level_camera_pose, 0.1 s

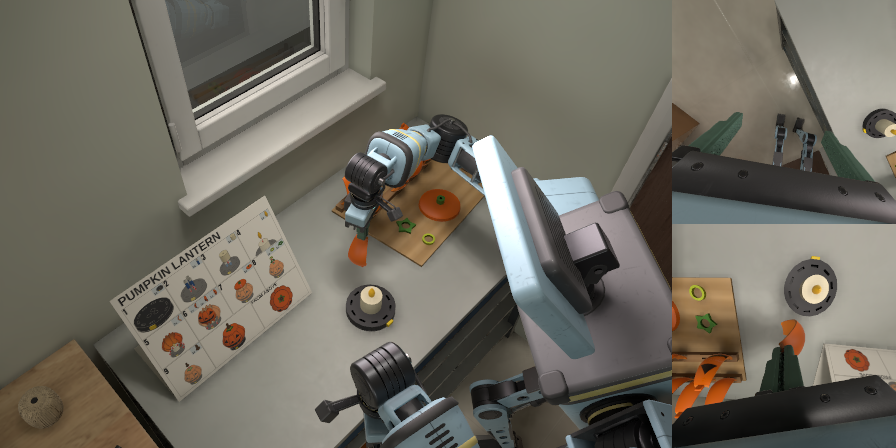R 59 1071 871, 0 100 1, -44 1 -90, 4. L 61 955 352, 0 100 0, -5 0 100, 110. Base. Camera 1262, 0 77 64, 100 1 0
R515768468500600501456501410004 L515739338500600500495500600110 B500500500

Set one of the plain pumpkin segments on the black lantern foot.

R508766454500600500432500426000
